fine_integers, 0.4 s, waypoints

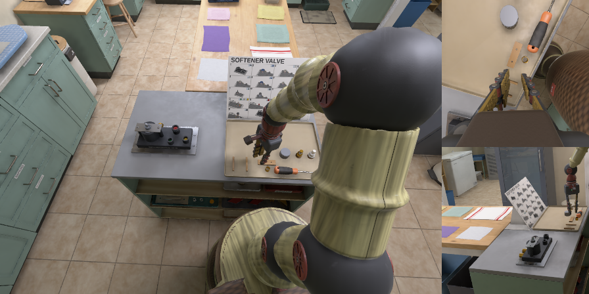R 379 -123 94, 0 1 -100, -100 -4 0, 29. Camera 39 168 862, 49 -17 -86, -32 -95 0
37891,-12275,9362,-22574,21670,117,2872

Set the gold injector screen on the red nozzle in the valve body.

34661,-15781,5880,-22828,21634,-9,2872
